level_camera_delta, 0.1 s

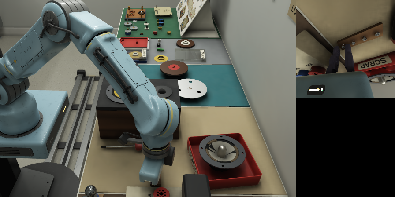R 17 612 494, 1 100 -1, 26 1 96, 15. Base. Camera 641, 0 60 80, 100 1 0

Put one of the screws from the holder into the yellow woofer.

R500504499 B500500500
